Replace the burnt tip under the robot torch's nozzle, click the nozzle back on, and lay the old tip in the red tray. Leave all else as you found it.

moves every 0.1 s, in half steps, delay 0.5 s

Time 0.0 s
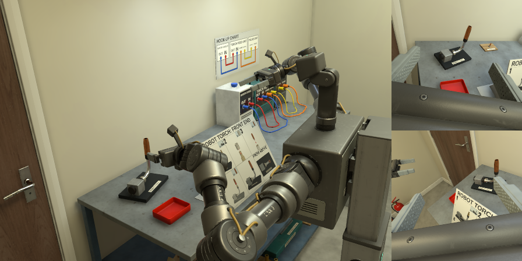C522 R546594599408529474475506597110e628595670 L469622516455525585588499547110e509628400

hold
R500496500 L500498500
R500490500e500490500 L500490500e500490500
R500480500e500478500 L500478500e500478500
R500468500e500466500 L500466500e502464499
R503458500e500458500 L503456500e498458501
R503448500e500452500 L501448502e492460506
R500440500e500446497 L501440502e480468514
R500444500e500448497 L500444500e487464509
R499450498e499450498 L500450500e493460505
R500454500e500454500 L499454498e500454500
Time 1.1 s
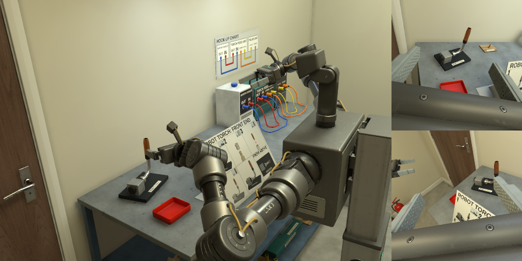C522 R546589599408529474475506597110e628589670 L469617516455525585588499547110e509622400

R500450500e500452500 L500452500e497456502
R501452502e500454500 L500454500e502452499
R500454500e500454500 L501452502e500454500
R500456500e500454500 L500454500e503450498
R500452500e500452500 L500452500e497456502
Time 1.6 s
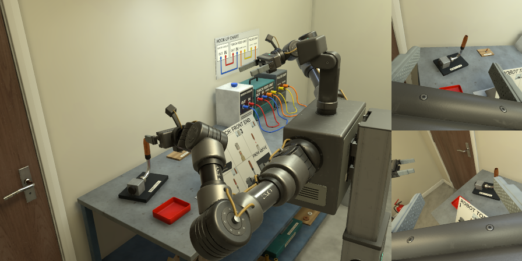C522 R546576598408529474475506597110e628577670 L469604516455525586588499547110e506613402

R502454499e500454500 L500454500e502452499
R500452500e500452500 L500452500e497456502
R500454500e500454500 L500454500e502452499
R500454500e500454500 L500452500e500454500
R500454500e500454500 L500454500e500454500
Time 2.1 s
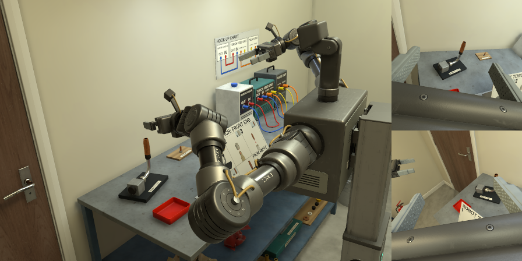C522 R546565599408529474475506597110e628566670 L469593516455525585588498547110e506602402

R500454500e500454500 L500454500e498456501
R500454500e500456500 L501456502e502454499
R500454500e500456500 L501454502e500454500
R502456499e500456500 L500456500e502452499
R502456499e500456500 L500456500e500456500
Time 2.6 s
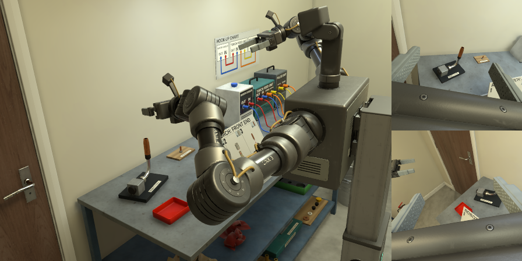C522 R546554599408529474475506597110e628555670 L469582516455525585588499547110e506591402

R500458500e500458500 L500456500e502456499
R500460500e501458502 L502460499e505454497
R500466500e500462503 L500466500e516444489
R501478502e501470504 L500476500e518450487
R501488502 L501490502e511470492
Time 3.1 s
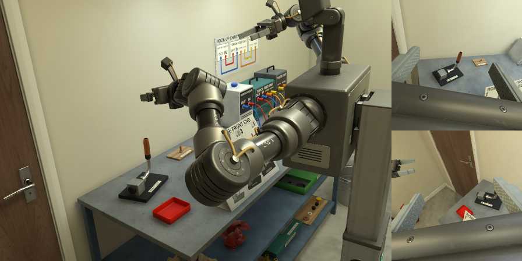C522 R546543598408529474475506597110e628544670 L469571516455525585588498547110e506580402

hold
L500500500
hold
hold
hold
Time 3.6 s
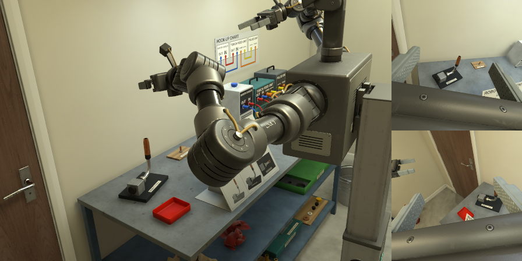C522 R546535598408529474475506597110e628536670 L469564516455525585588499547110e509569400

B500500502
B500500508
B501500518
B502500529
R498500497 L499500496 B502500540
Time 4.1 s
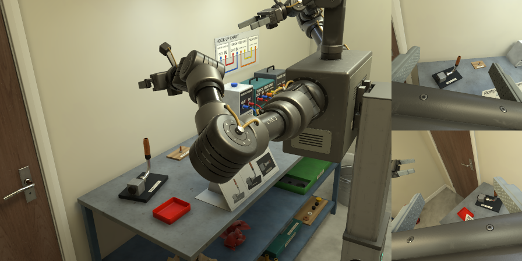C522 R546535599408529474475506597110e628536670 L469564516455525585588499547110e509569400

B502500548
B503500557
R501498497 B504500564
B504500571
R497500499 L499500498 B504500577
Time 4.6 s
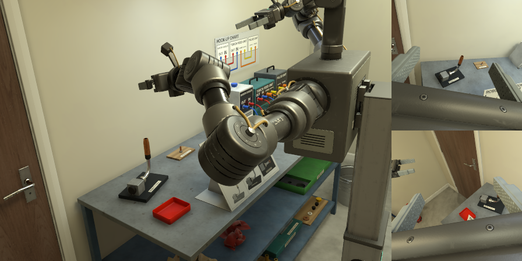C522 R541535595409529469469506595110e617536671 L469563508450525583585499552110e518569393

B504500581
B505500583
B505500583
B505500584
B504500584
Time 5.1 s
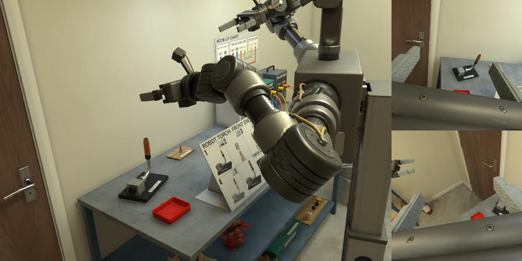C522 R525535578419529450449506586110e580536668 L475563477433525570572499570110e550568374

B504500581
B504500578
B504500571
B504500566
B504500559
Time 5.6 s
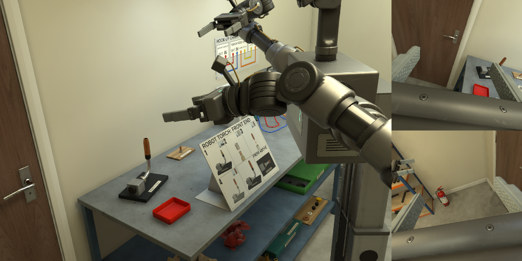C522 R510535549437529428426506567110e536536652 L492563438415525546548499588110e595568363

B503500550
B502500542
L499500502 B502500531
B501500521
R499500504 L497500503 B501500510
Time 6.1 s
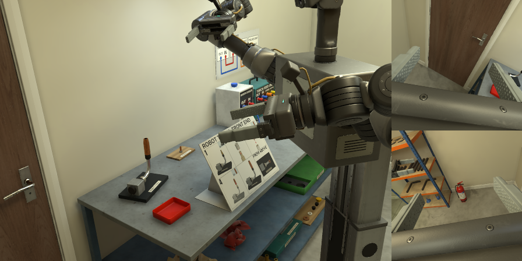C522 R505535522458529414411506545110e504536630 L516563410406525523523498597110e633568364

R498500506
hold
hold
hold
hold
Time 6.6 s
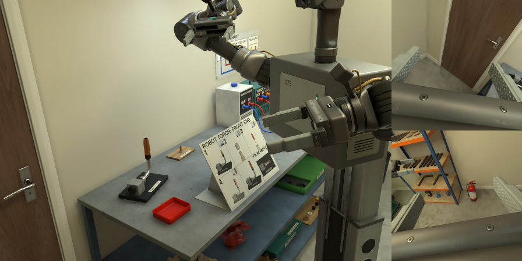C522 R505535509469529410406506534110e492536618 L529564400404525511511498599110e648568367

hold
hold
hold
E496502
E479511
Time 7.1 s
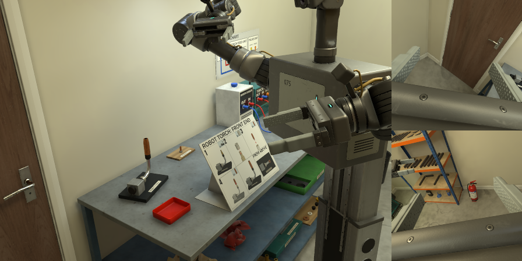C522 R504535510469529409406506534110e492536619 L529563400404525511511499599110e647569367

E449525
E414543
E382558
E362569
E355572
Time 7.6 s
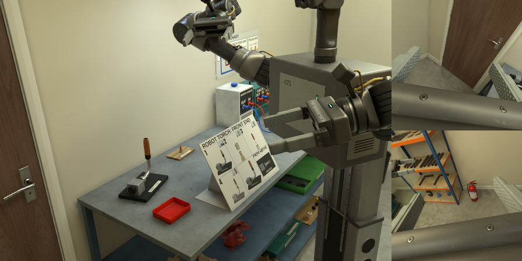C522 R504535510469529409406506534110e492536619 L529563400404525511511499599110e647569367

E363568
E385557
E418541
hold
hold
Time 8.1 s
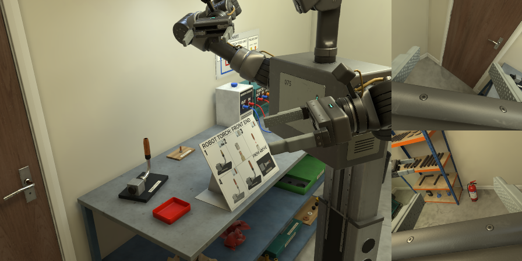C522 R504535510469529409406506534110e492536619 L529563400404525511511499599110e647569367

hold
hold
hold
hold
hold
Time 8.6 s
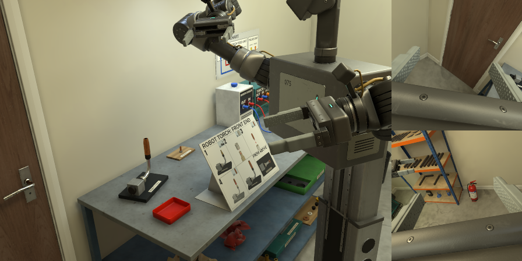C522 R505535510469529409406506534110e492536619 L529563400404525511511499599110e647569367

R486496511506506498460e514488512
R469498522512512496460e525480521
R442518536521516494460e524490530
R422548544525516490500e519506534
R406574549530516486464e513518536
R401590552532516485500e510520533
R404598553532514485500e502526522
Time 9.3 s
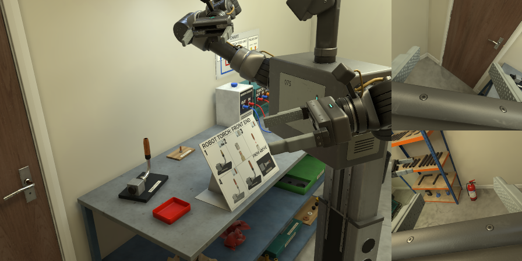C522 R502535512466532412408506538110e495535620 L529564400404525511511499599110e647569367

R407602553530514486500e503522520
R412602554527514486500e501524517
R418602557524516486500e504518518
R420606563524518486500e498524514
R424606568522520485500e498526514
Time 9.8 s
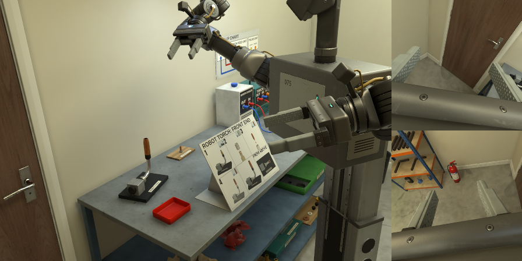C522 R481552523460555426413505550060e497538628 L529563400404525511511499599110e647569367

R429606571519522488500e502524516
R434604575517524489500e503528520
R442602581514528492500e503536523
R450600588511530491500e505544526
R458598595508532494500
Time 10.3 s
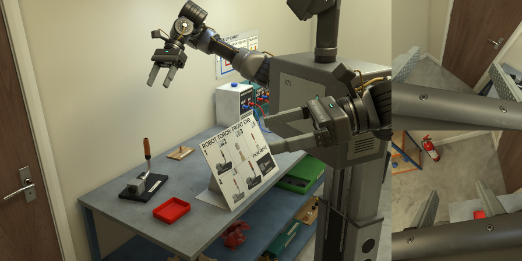C522 R461576536460573445421503561060e497544632 L529563400404525511511499599110e647569367

R462598601506534495500
R471594605503538498500
R479590609502542499500
R488586614500544503500
R493582617499546506500
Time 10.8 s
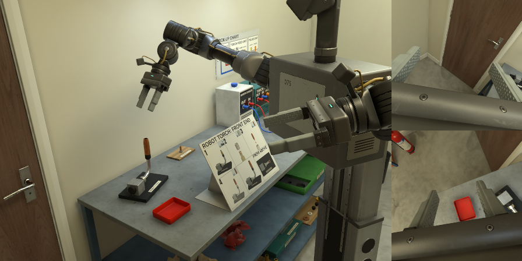C522 R448601556456582462437502577060e499553638 L529564400404525511511499599110e647569367

R500578620499548508500
R505574623500550510500
R509572625499550511500
R512570625501552512500
R510566617502550509500
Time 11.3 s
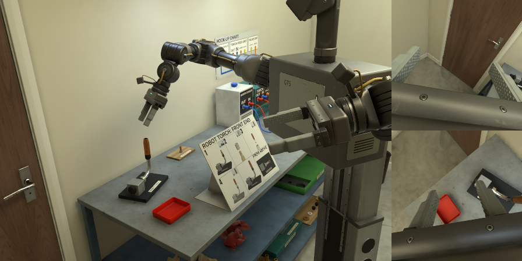C522 R443622582446582479466501594060e507567650 L529563400404525511511499599110e647569367

R504558596502544506500
R494548563501530502500
R486536534500518500500
R489520511
hold
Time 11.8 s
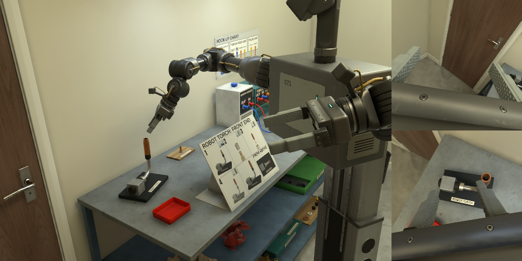C522 R444639611436577504507500600060e521577659 L529563400404525511511499599110e647569367

hold
hold
hold
hold
hold
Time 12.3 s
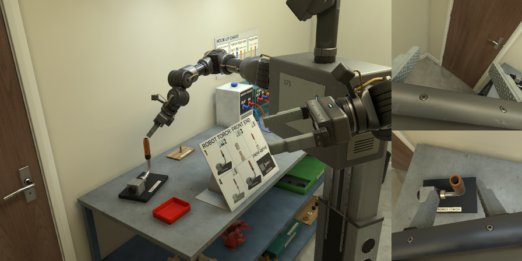C522 R443647620437577514521500598060e521578660 L529564400404525511511499599110e647569367

hold
hold
R490516500
R481534502
R472552504
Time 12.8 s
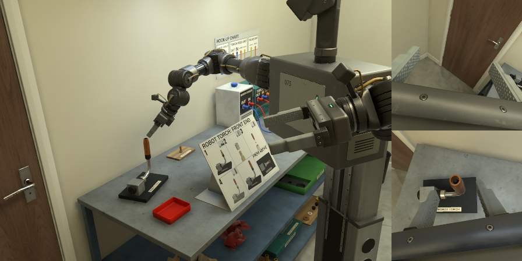C522 R443647620437577514521500598060e521578660 L529563400404525511511499599110e647569367

R470558504
R467560506
R467556506
R472548507e474502483
R475536504e478502485
R485520504
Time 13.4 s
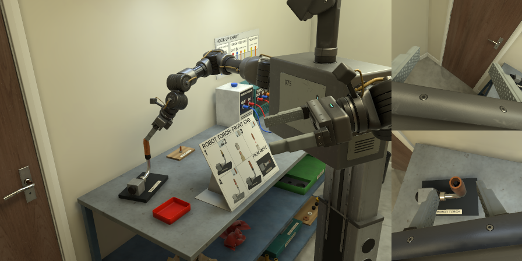C522 R439654620437577514521500598060e518579658 L529563400404525511511499599110e647569367

hold
R500500500
R500498500500500500460
R500500500500500500460
R500500500500500500460
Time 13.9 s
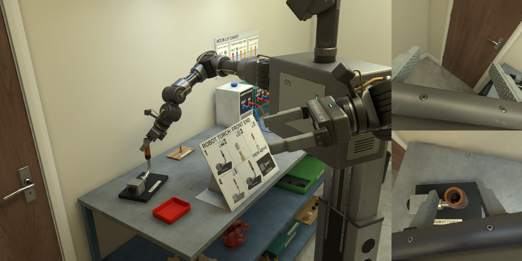C522 R432665621437577514521500598060e512581654 L529563400404525511511499599110e647569367

R500500500500500500460
hold
hold
hold
hold
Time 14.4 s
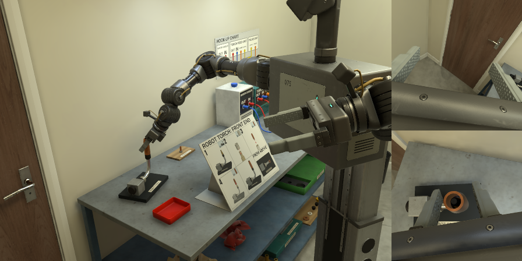C522 R431665622437577514521500598034e512581654 L529563400404525511511499599110e647569367

R500490500
R500478500
R500462500
R502442499
R502416499
R502402499
R502408503501504502500
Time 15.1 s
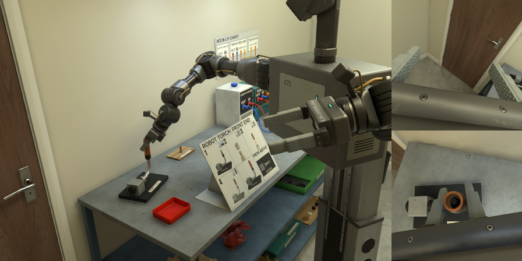C522 R431665622438577513521500598026e513581654 L528564400404525511511499599110e647569367

R501426512500508500500
R509460531502518499500
R520496551502528499500
R538544567500540500500
R550582573500544500500
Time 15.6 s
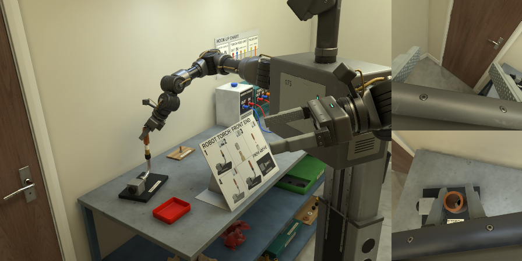C522 R432648621437576514522500598026e516577657 L529563400404525511511499599110e647569367

R559610565500544500500
R562622550502540499500e480518488
R563630534500536500500e467518478
R561632523500532500500e457528468 Le500496500
R552632515500528500500
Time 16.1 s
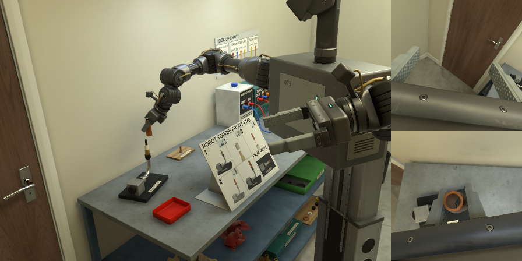C522 R438650633442577528544500590026e518578658 L529563400404525511511499599110e647569367

R543628509500522500500
R526612507500516500500e462556461
R515590503
R506562501
R504542499
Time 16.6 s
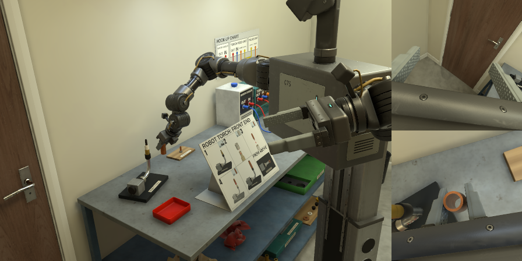C522 R452681642453576544568500573026e510584652 L529563400404525511511499599110e647569367

R502526499
R503518498
R499510498
hold
hold
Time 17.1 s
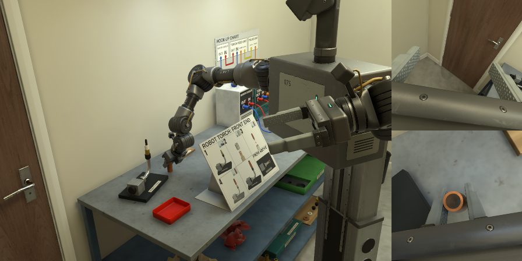C522 R455701643456576548573500568026e503594645 L529563400404525511511499599110e647569367

hold
R500504500499500498524
hold
hold
hold
R501494502
